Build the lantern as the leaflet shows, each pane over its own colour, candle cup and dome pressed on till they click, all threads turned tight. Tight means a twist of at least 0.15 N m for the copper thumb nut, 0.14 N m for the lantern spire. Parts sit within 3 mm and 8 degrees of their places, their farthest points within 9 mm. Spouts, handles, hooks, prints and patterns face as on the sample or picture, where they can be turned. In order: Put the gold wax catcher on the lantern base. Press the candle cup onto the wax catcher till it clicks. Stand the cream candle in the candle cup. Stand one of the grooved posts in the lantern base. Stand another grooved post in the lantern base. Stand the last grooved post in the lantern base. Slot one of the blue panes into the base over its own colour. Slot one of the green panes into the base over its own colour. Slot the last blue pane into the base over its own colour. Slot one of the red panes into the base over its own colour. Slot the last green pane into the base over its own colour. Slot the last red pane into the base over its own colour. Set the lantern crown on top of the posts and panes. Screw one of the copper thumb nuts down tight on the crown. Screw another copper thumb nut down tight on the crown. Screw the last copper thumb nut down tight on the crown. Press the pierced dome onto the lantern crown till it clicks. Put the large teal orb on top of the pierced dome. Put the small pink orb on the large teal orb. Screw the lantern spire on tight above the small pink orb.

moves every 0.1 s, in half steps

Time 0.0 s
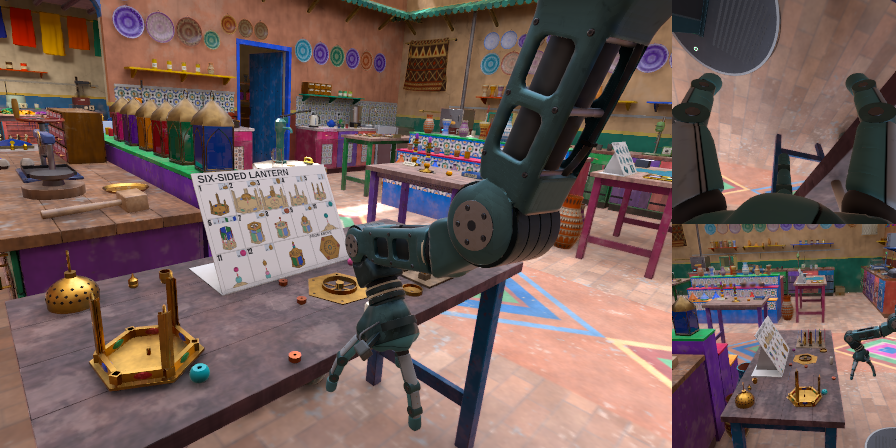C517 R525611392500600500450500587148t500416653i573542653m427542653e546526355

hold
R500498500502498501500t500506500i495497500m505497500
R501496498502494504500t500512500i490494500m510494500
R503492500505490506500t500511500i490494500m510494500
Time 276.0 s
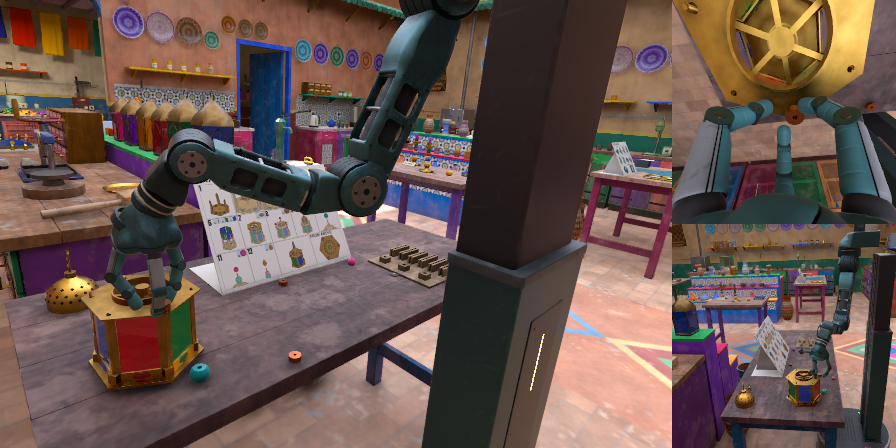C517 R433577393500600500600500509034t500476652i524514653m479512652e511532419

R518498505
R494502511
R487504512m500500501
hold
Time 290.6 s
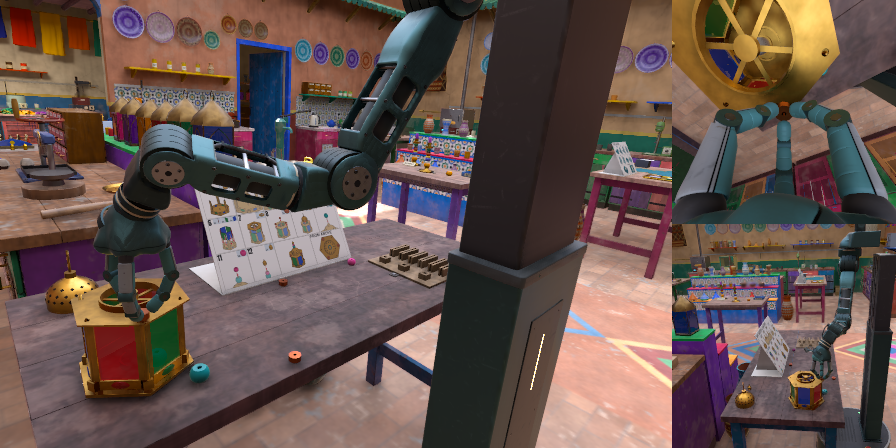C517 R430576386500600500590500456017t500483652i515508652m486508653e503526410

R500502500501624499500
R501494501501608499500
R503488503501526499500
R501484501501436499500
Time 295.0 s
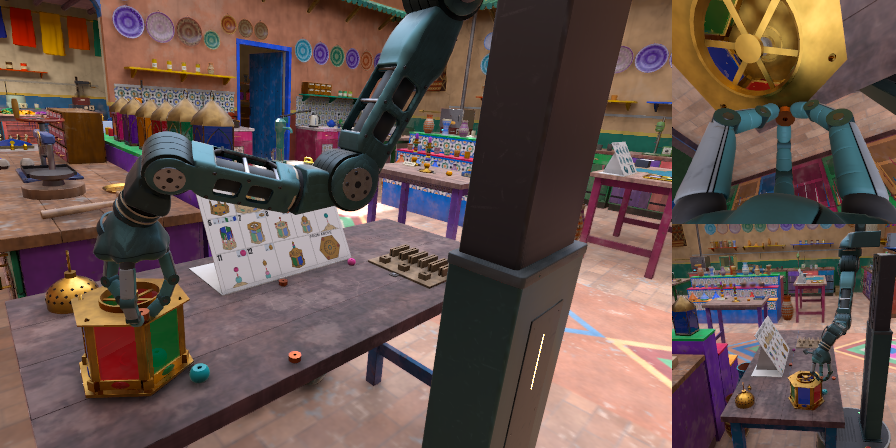C517 R429578387500600500593500464017t500485651i515509651m485509652e504528412

R500498503500576500500t500520488i472484479m529483478
R501498501500576500500m529483479
R501498501501576499500i471483479m530483478
R503498500500570500500i470483478m531483477
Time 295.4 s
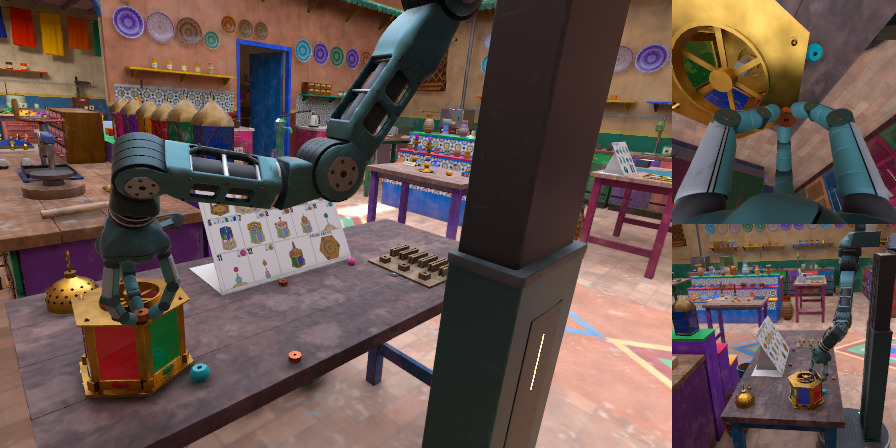C517 R429578387500600500562500421017t500487649i515509651m484509652e498523407

R501498499500546500500
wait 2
R499498499
Rt500514493i477488485m526486484
Rt500505498i491495496m509495496
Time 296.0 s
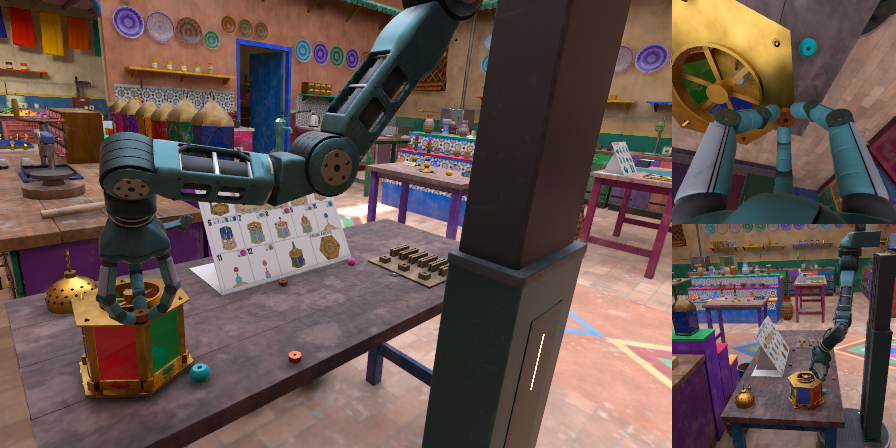C517 R430578387500600500551500414017t500486650i515509651m484509652e495521405

Rt500499500i501500500m499500500
R500498497t500499500
Rt500498499i501501499m499501499
Rt500498499i501501499m499501499
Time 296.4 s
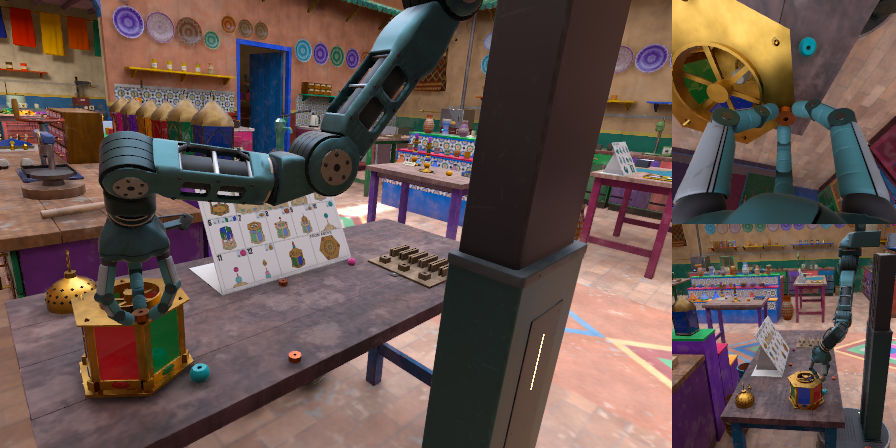C517 R429578387500600500550500414021t500484651i517510652m482510652e495521405

hold
Rt500499500
hold
hold
R500496500
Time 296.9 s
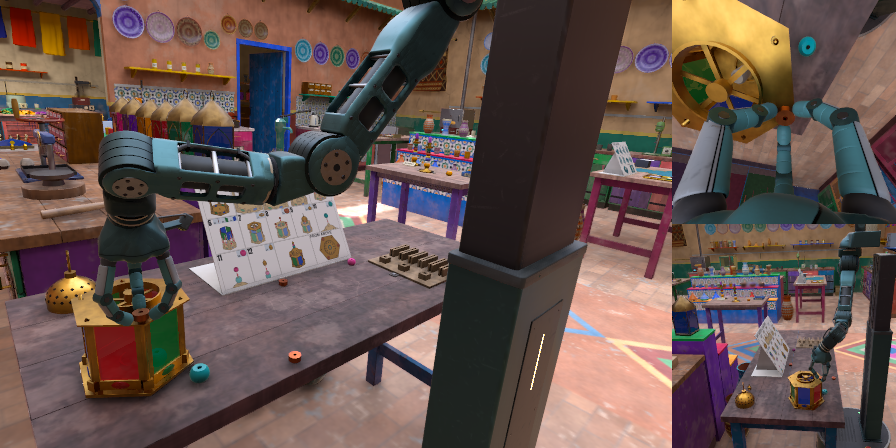C517 R430578387500600500550500414024t500482650i518511651m481511652e495521405

R500488500
R501476501t500499501m499501501
R510462505500498500500t500497502i502501501
R525456512500494500500t500496502
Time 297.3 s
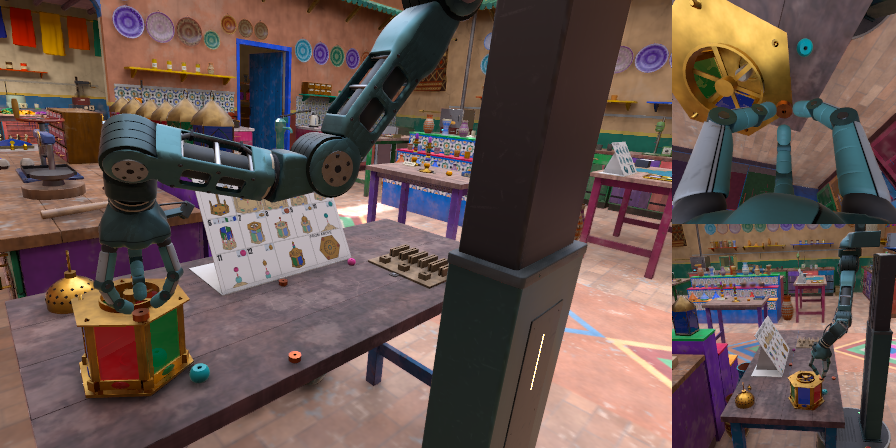C517 R431571387500600500551500414027t500480651i519511651m480512652e496521405

R553480525500492500500t500496501i502501501
R580512538500490500500t500497501
R596532543500488500500
R599536543500488500500
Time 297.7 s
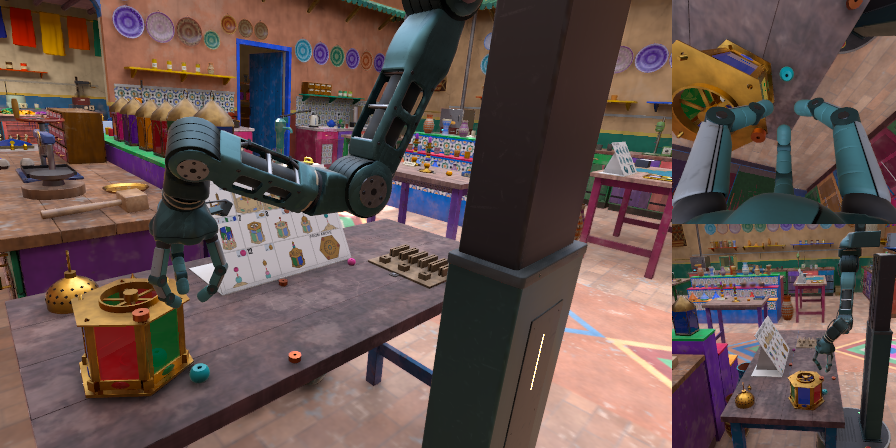C517 R448574395499600500558500418030t500476652i520512652m480512652e510530413

R594536541501490499500
R592538541501490499500
R590542540499490499500
R590544540499488499500
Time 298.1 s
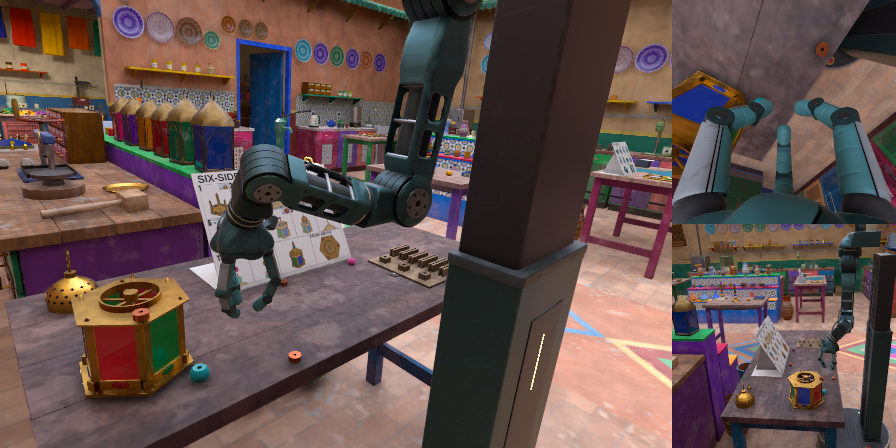C517 R467582404500600500564500423030t500476652i520512652m480512652e530537425

R590548540500488500500m499500500
R586552538500490500500
R572556532500490500500
R553558522500492500500
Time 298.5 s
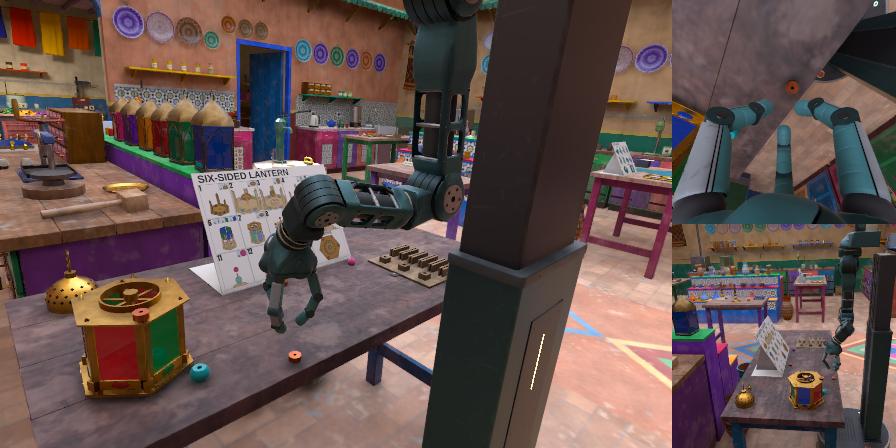C517 R484593411499600500570500428031t500476652i520512652m479512653e548537437

R529552511500494497500
R508536503
R500518500500500500500
hold
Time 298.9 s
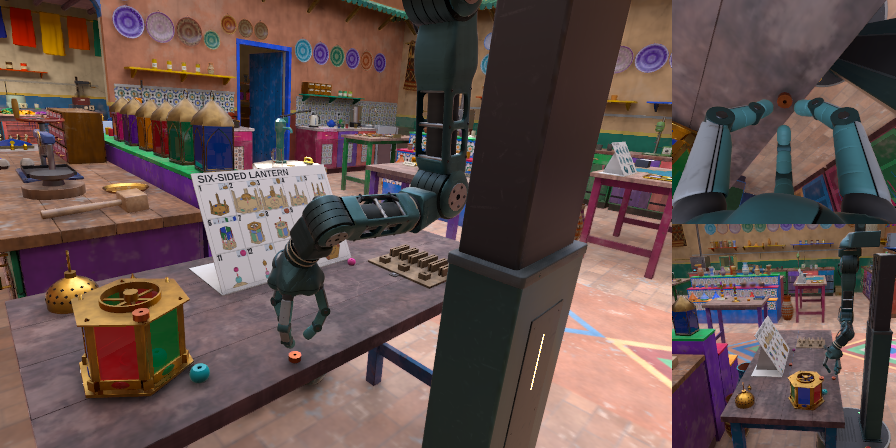C517 R486600412500600500571500430031t500476652i520512652m479512653e551536440

R500500500
hold
Rt500497500i503502500m498501500
R499508499t500496500i504502500m497502500
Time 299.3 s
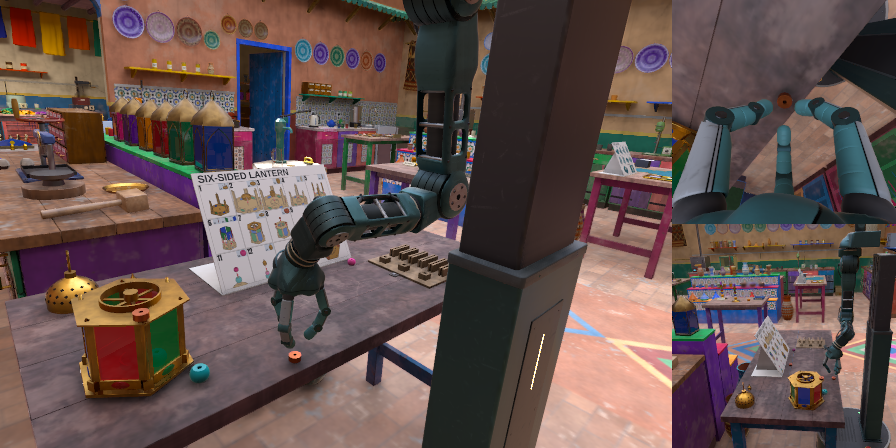C517 R486600412500600500571500429033t500475652i521512652m478513653e551536440

R499518499
R500530500
R499538501
R499536501
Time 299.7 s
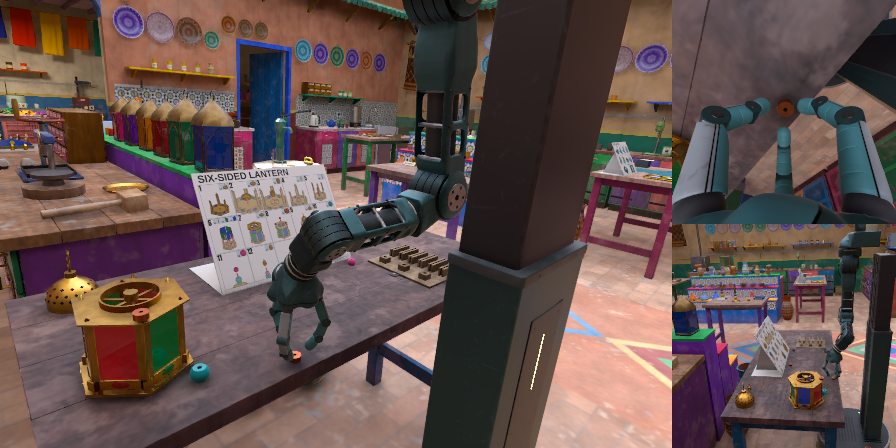C517 R486606412500600500571500430038t500472653i524514652m476514653e550536439

R500530500
R500522500
R500514500
R500506500
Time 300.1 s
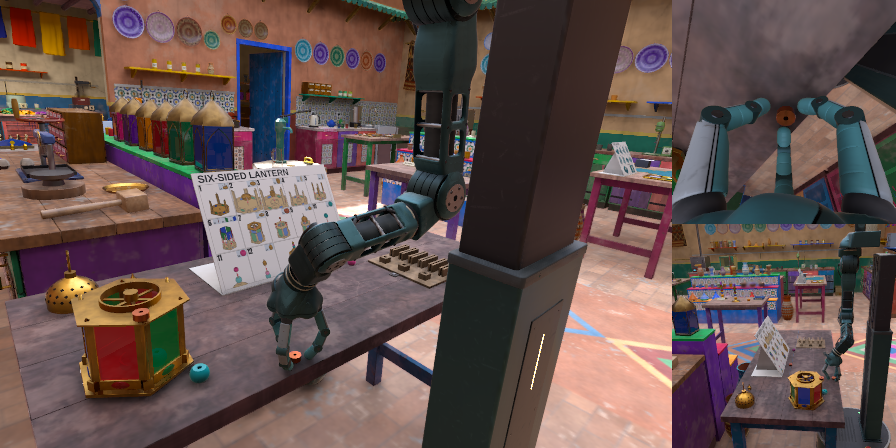C517 R486611412500600500571500429039t500472653i524514652m476514653e549537438

R500502500
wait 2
Rt500505500i496498500m505497500
hold
Rt500505500
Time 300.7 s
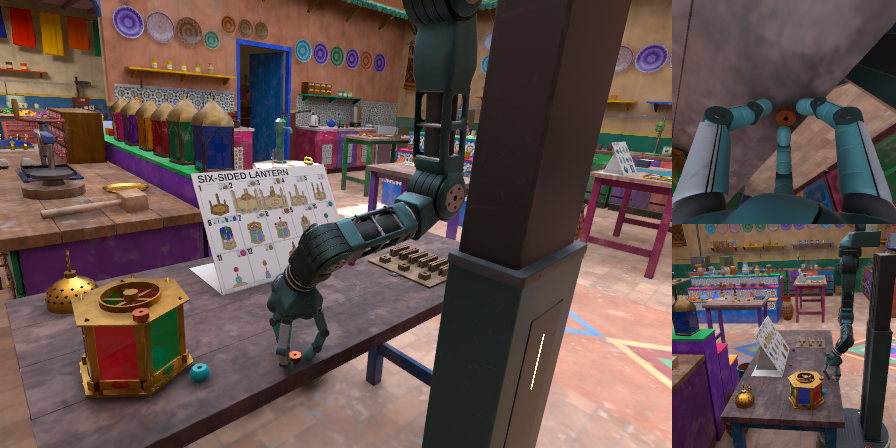C517 R486611412500600500571500429034t500475653i522513652m478513653e549537438

Rt500505500i496498500m505497500
Rt500505500i496498500m505497500
Rt500505500m505497500
Rt500505500i496498500m505497500
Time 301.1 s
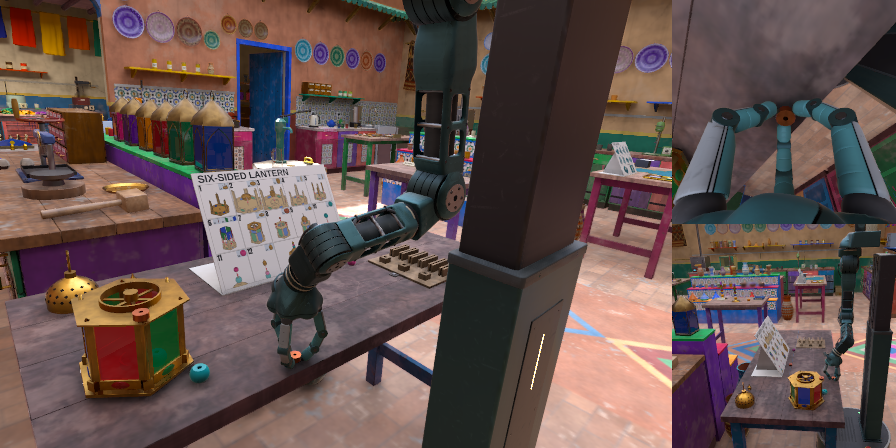C517 R486611412500600500571500429023t500481653i518511652m483510653e549537438

Rt500505500i501500500m500500499
Rt500502499i497498499m504498498
Rt500505497i492495496m509495495
Rt500507496i487493494m513493494
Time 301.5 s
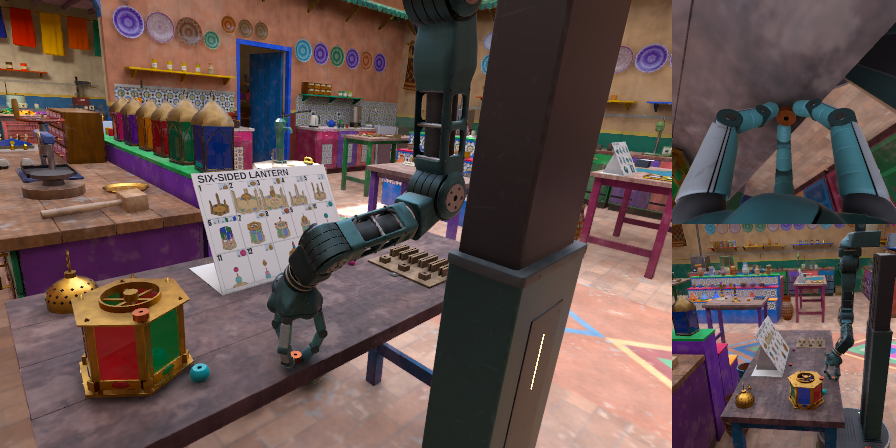C517 R486611412500600500571500429020t500484653i518510653m484509653e549537438

Rt500508496
hold
Rt500507497
Rm512494494
Rm512494494
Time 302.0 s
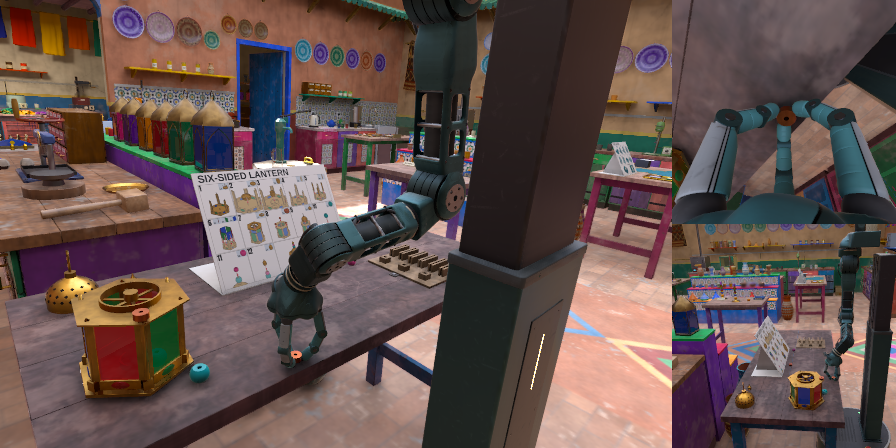C517 R486611412500600500571500429019t500485652i518510652m485509652e549537438

hold
R500494500
R500482500
R500472500
R500468500
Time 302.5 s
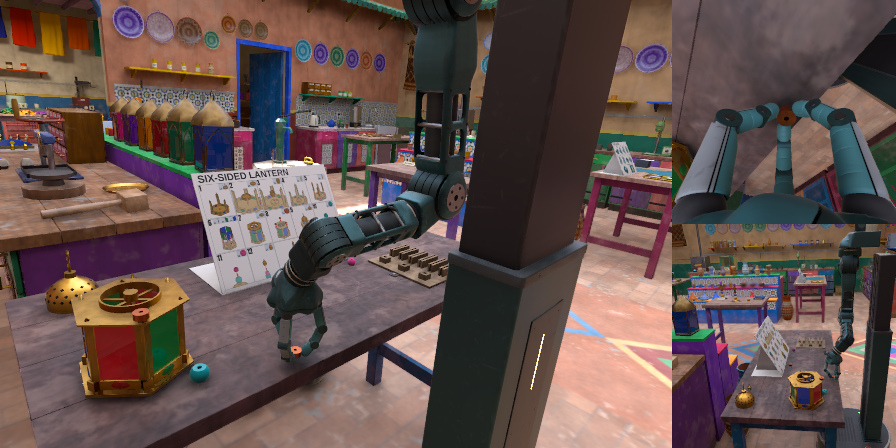C517 R486608412500600500571500429019t500485652i518510652m485509652e550536439

R500476500i488494494m512495494
R500488500i488494494m512495494
Ri488494494m512495494
Ri488494494m512495494
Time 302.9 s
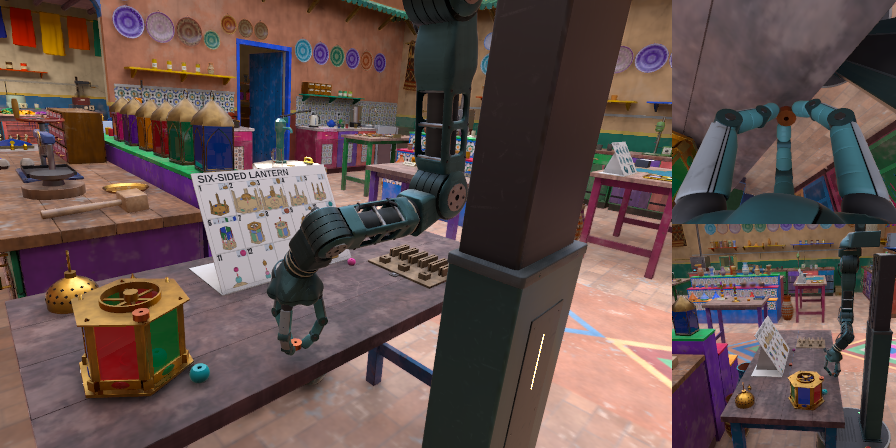C517 R486605412500600500571500429019t500484652i517510652m485509652e550536439

Ri488494494m512495494
Ri488494494m512495494 B500500504
Ri488494494m512495494 B500500514
Ri488495494m512495494 B500500530
Ri488495494m512495494 B500500545
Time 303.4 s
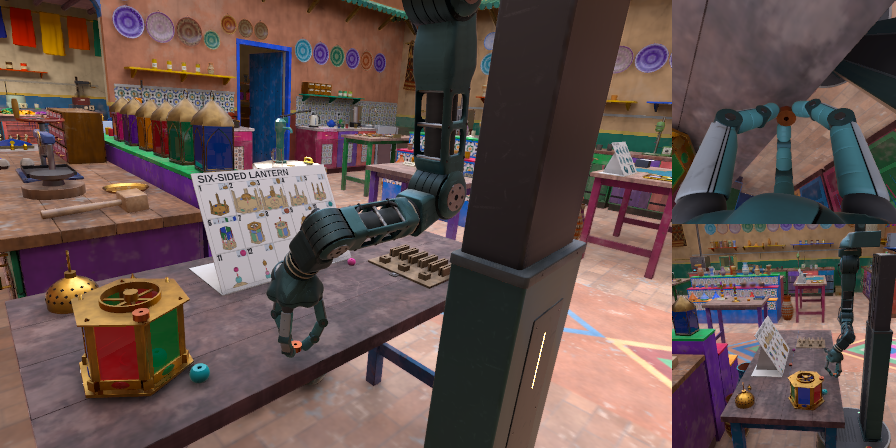C517 R486605409500600500574500432019t500484652i517510652m485509652e549536439

R502500499i488495494m512495494 B500500558
Ri488495495m512495495 B500500567
Ri488495495m513495495 B500500572
R499500498500498500500i488495495m513496495 B500500573
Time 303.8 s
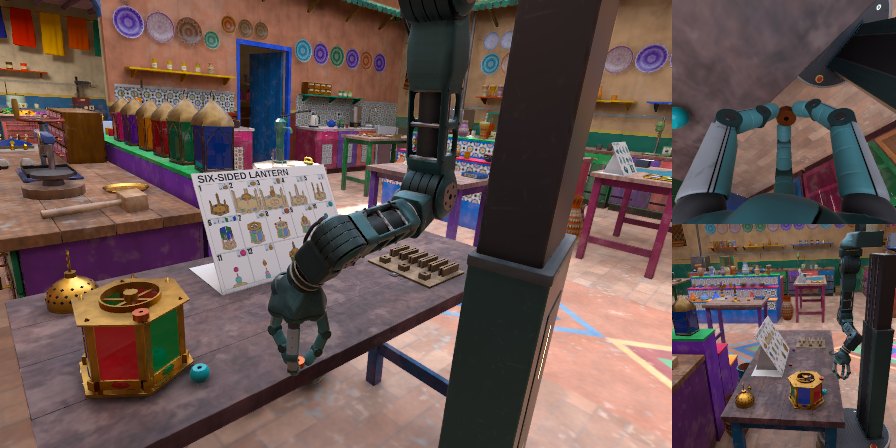C517 R489605397500600500585500447019t500484652i517510652m485509653e545536438

Rt500506497i487494494m513496494 B500500571
R500500500i487494494m513496494 B500500565
Ri487495494m513496494 B500500556
Ri487495494m513496494 B500500544
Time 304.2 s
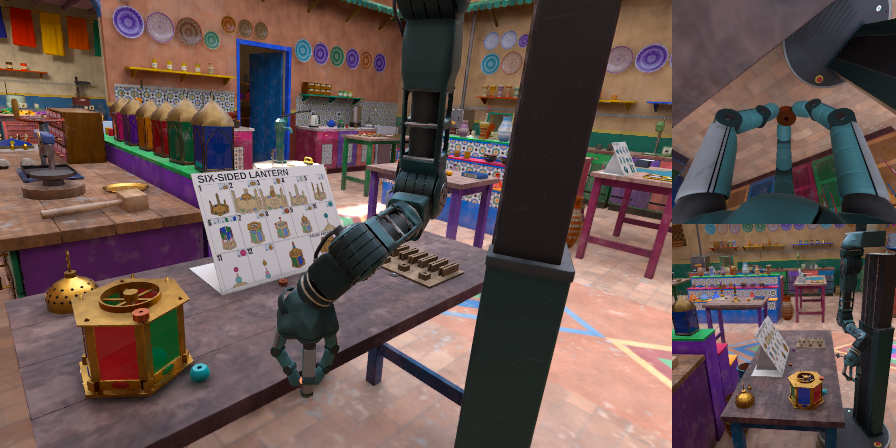C517 R494605385500600500594500466019t500484652i518510652m485509653e541536436

Ri487495494m513496494 B500500529
Ri487495494m513496494 B500500514
R499500502500502500500i487495494m513496494 B507500498
Ri487495494m513496493 B521500485
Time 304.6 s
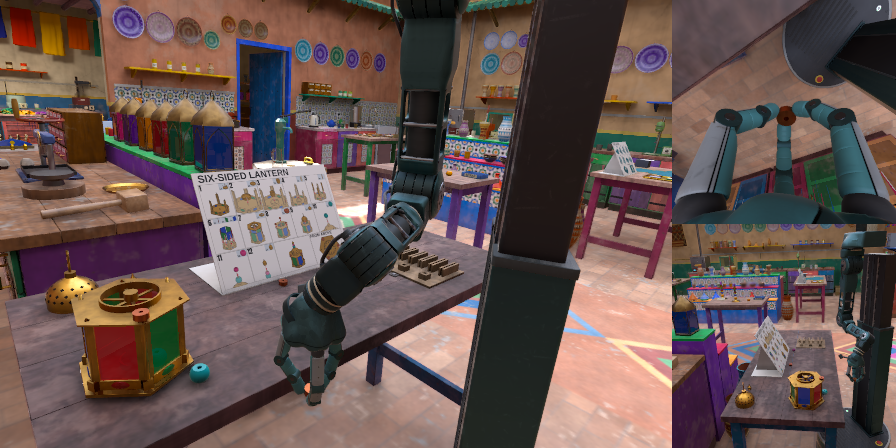C517 R495605382500600500595500470019t500484652i517510652m485509653e539536436

Ri487495494m513496493 B537499473
Ri488495494m513496494 B548498466
Ri488495494m513496494 B552498464
R495500504i488495494m513496494 B548499468
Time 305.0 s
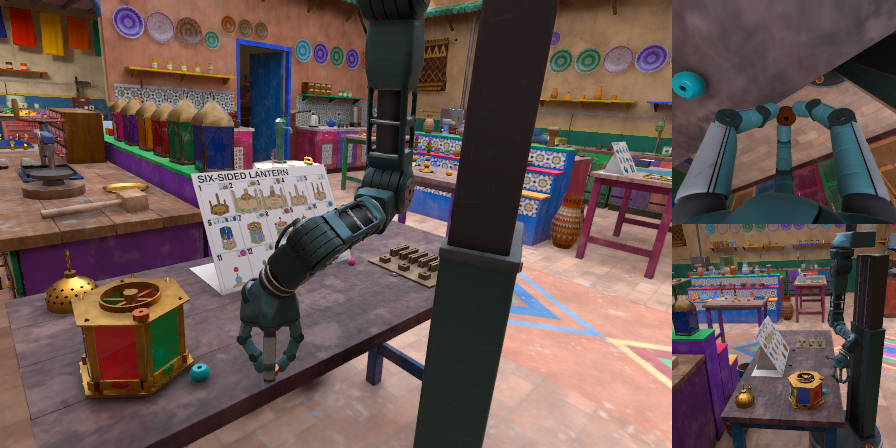C517 R475605395500600500592500461019t500484652i517510652m485508652e524536444

Ri488495494m513496494 B537499475
Ri488495494m513496494 B521499485
Ri488495494m513496494
R508498494i488495494m513497494
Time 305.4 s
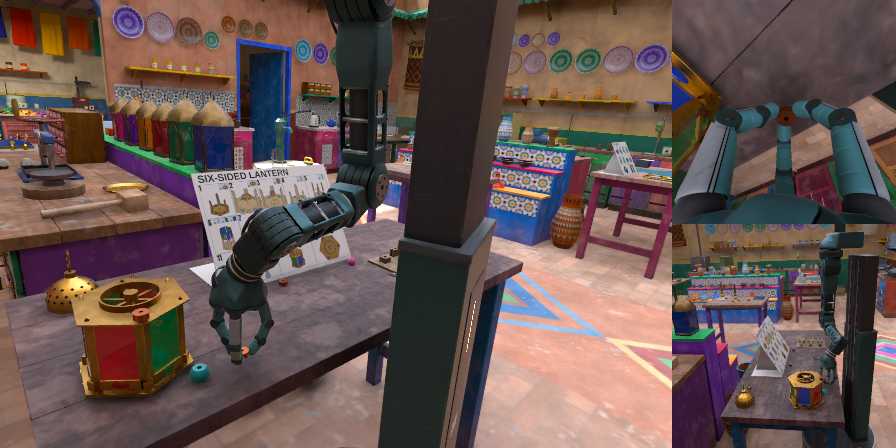C517 R463605403501600500590499457019t500484652i517510652m485508652e516536450

Ri488495495m513497494
Ri488495495m513497494
Ri488495495m513497494
Ri487495494m513497494
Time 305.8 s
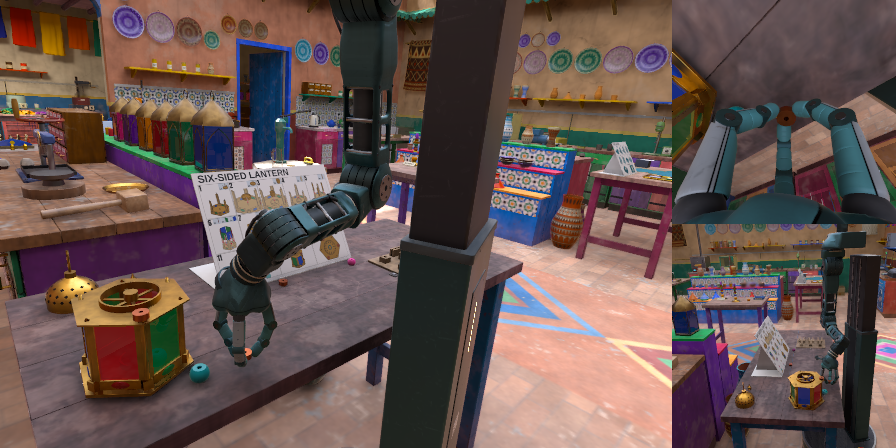C517 R465605402500600500590500457019t500484652i518510652m485508652e516536449

Ri487495494m513497494
Ri487495494m513497494
Ri487495494m513497494
Ri487495494m513497494
